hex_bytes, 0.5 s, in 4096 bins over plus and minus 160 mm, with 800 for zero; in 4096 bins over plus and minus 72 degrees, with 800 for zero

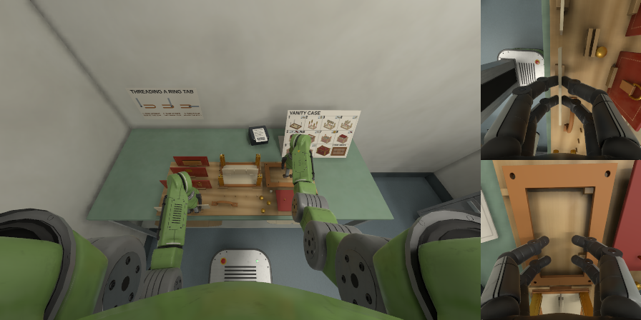R 268 805 461, 0 100 -1, 0 -1 -100, 34, tips 18 -25 146, 18 25 147, -18 25 146, -18 -25 146. L -218 782 253, 1 100 0, -2 0 100, 0, tips 18 5 145, 18 -8 146, -18 -7 146, -18 6 146. Base. Head 0 56. Camera 870, 0 83 56, 100 0 0

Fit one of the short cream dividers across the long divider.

7FF800800800800800BAA80080080080080080080080080080080080049ABA43E57FC7F6486FFF800800800800800800800800800800800800800800800800800
